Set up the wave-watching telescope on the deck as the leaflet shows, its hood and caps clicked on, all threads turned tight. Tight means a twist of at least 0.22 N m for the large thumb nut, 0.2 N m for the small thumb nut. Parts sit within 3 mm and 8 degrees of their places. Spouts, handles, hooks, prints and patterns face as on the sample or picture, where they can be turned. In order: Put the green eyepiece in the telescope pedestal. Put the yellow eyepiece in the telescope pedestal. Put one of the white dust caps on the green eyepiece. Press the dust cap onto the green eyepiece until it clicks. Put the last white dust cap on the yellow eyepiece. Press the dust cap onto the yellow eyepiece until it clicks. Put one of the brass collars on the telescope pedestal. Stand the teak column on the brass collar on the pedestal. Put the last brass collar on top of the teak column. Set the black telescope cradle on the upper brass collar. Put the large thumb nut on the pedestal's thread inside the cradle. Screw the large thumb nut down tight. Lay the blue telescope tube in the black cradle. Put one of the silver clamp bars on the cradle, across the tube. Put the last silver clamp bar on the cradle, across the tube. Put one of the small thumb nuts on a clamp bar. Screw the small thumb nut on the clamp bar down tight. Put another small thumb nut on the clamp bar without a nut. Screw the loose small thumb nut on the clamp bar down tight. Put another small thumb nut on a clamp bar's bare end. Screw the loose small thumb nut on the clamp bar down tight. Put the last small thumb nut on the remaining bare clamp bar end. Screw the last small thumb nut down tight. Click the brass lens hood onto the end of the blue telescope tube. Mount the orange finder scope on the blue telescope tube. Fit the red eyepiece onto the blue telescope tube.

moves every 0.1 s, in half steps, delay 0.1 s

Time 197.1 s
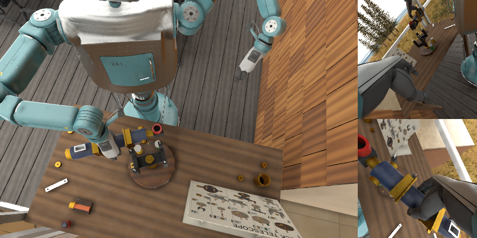C571 R441706296488590542525543413041t515519624i521575626m504576626e370651312 L567707372500600500555500583033t515486624i515420625m506456574e557633451

R593504473
R591510472
R580516477
R562520483498502501500
R534524489e537510503
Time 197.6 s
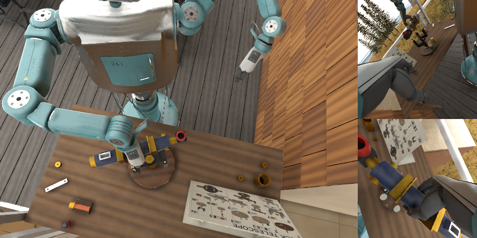C571 R465709290488590542525544414041t514520624i522575626m504576626e393653309 L567707371500600500555500583033t515486624i515420625m506456574e557633451

R513522494e516508502
R501514497e498506501
R500502500499500498500e496502500
Re496500500
hold
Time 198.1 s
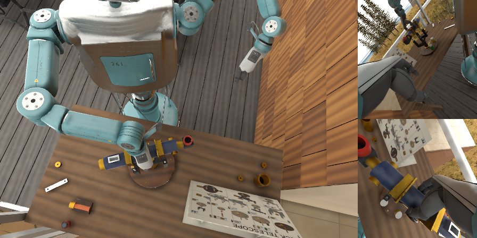C571 R470715288488590542524544413041t514520624i522575626m504576626e398656310 L567707372500600500555500583033t515486624i515420625m506456574e557633451

hold
hold
hold
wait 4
R502510499501500497500
R502526499503500492500
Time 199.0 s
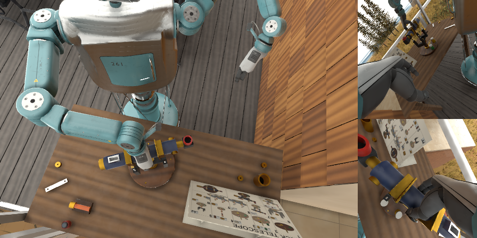C571 R470714288488590542524544413041t515520624i522575626m504576626e398656310 L567707371500600500555500583033t515486624i515420625m506456574e557633451

R501536502503498492500
R501530502503498492500
R503516501e494508501
Re500498500
hold
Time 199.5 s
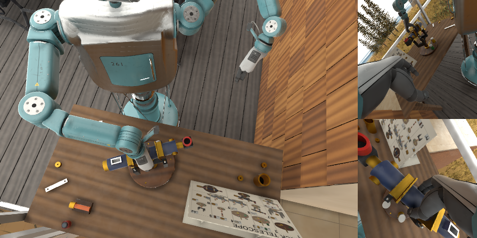C571 R470722289493589544528544415041t514520624i522575626m504576626e396662309 L567707371500600500555500583033t515486624i515420625m506456574e557633451

Rt503524494i498483496m501487496
hold
hold
hold
R500498500498500501500
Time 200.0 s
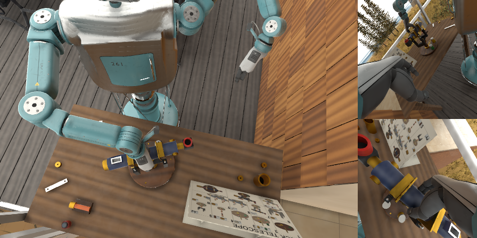C571 R470722289493589544527544415041t515519624i520575625m505575626e396661309 L567707371500600500555500583033t515486624i515420625m506456574e557633451

R499502503497498503500
R499504503497498503500
R500504500
R499502498
R499500498
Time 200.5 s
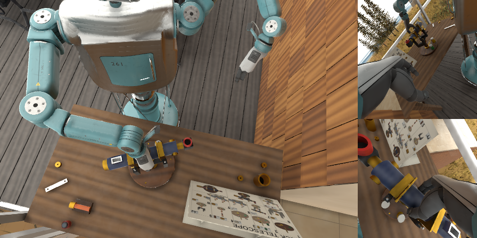C571 R470724289491590543527544414041t516519624i520575625m505575626e397662309 L567707372500600500555500583033t515486624i515420625m506456574e557633451

R497498499
hold
R497496499499500503500
R500498500498500505500
R500500500496502506500t501524494i500483496
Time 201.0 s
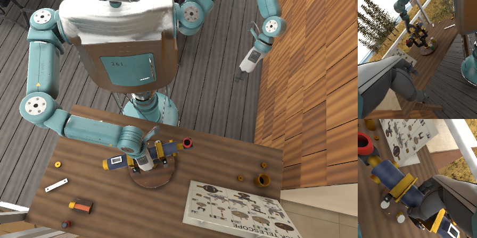C571 R470724289491590543527544414041t516519624i520575625m505575626e397662309 L567707372500600500555500583033t515486624i515420625m506456574e557633451

R503502501497502508500
R503504501497500508500
R504504500499500507500
R503506501498500505500
R503508501
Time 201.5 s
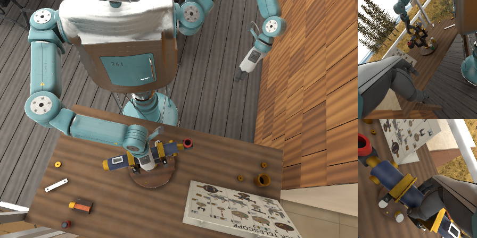C571 R470726289485590541524543413041t515519624i520575625m505575625e401662310 L567707372500600500555500583033t515486624i515420625m506456574e557633451

hold
hold
hold
hold
R500508500
R502522499
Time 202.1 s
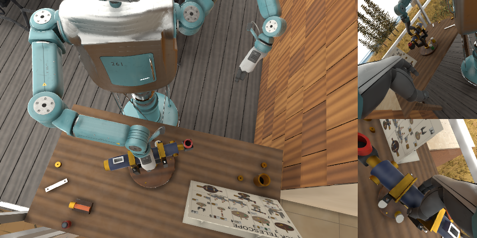C571 R470728289484590540524543413041t515519624i520575625m505575625e402663310 L567707372500600500555500583033t515486624i515420625m506456574e557633451

R500534500
R500534500
R500530500e507512501
R502526499e510510502
R502518499e507508501
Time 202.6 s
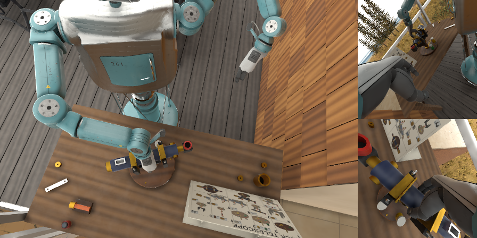C571 R470736289484590541524543413041t515519624i520575625m505575625e403667311 L567707371500600500555500583033t515486624i515420625m506456574e557633451

R500512500e504506500
hold
hold
hold
R501500502t500512498i500492499m500494498
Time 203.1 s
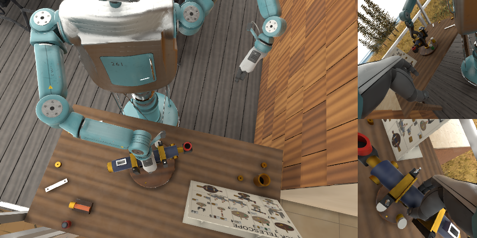C571 R471740289484590540524543413041t515519624i520575625m505575625e403669311 L567707371500600500555500583033t515486624i515420625m506456574e557633451

R499502503t500499500i500499500m500499500
R498500501i500501500m500501500
R500498500t500498500i500501500m500501500
Rt500499500i500502500m500502500
R500498500t500498500i500502500m500503500
R499496498t500492500i500508500m500508500
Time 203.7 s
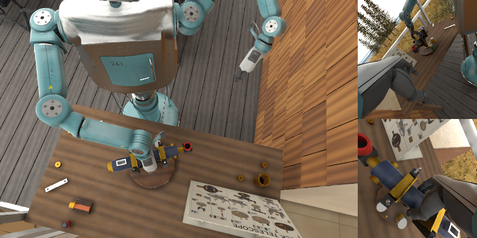C571 R471740289484590540524543413046t515517624i521577626m505578626e403669311 L567707372500600500555500583033t515486624i515420625m506456574e557633451

R501494497t500491500i500508500
R504478489501500502500t500493500m499505500
R508462483t500497500i500502500
R508454479
R507458481
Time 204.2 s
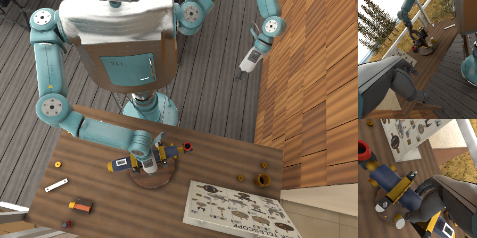C571 R471736287484590541523544413062t515508624i521585626m504585626e405667311 L567707372500600500555500583033t515486624i515420625m506456574e557633451

R504474489
hold
hold
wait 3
R499502498
hold
